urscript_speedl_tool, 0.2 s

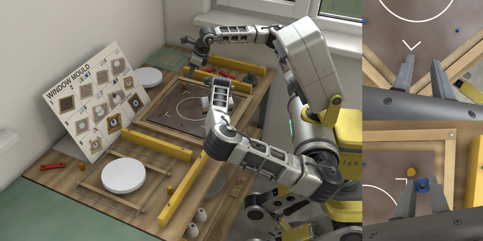R 22 905 1396, -34 94 9, 25 0 97, 20. L 106 914 1102, -6 94 33, 98 0 18, 26. Base. Camera 1773, -1 64 77, 100 2 0

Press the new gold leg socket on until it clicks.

speedl(in_tool([-0.207, -0.069, -0.051, -0.20, -0.01, 0.48]), a=5) # right
rq_move(255) # right
speedl(in_tool([0.000, 0.000, 0.000, 0.00, 0.00, 0.00]), a=5) # left
rq_move(195) # left
set_base([0.000, 0.000, 0.00])
